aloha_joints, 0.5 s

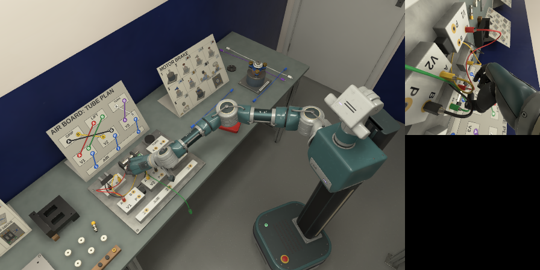R joints 82 38 -96 56 31 -48 15, 781 -394 908, 20 -74 -64, 97 26 0, 17, tips 17 25 107, 17 70 107, 7 44 74, -10 40 66, -22 39 60. Torso joints 653. Base. Camera 773 425 2100, -23 -57 -79, -93 37 0
[1.439, 0.669, -1.676, 0.978, 0.544, -0.844, 0.269, 0.18, 0.017, 0.025, 0.107, 0.017, 0.070, 0.107, 0.007, 0.044, 0.074, -0.010, 0.040, 0.066, -0.022, 0.039, 0.060, 0.653, 0.000, 0.000, 0.000]

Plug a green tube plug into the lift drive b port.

[1.402, 0.644, -1.668, 0.862, 0.554, -0.753, 0.238, 0.13, 0.018, 0.028, 0.105, 0.018, 0.065, 0.107, 0.007, 0.044, 0.074, -0.010, 0.040, 0.066, -0.021, 0.039, 0.060, 0.653, 0.000, 0.000, 0.000]
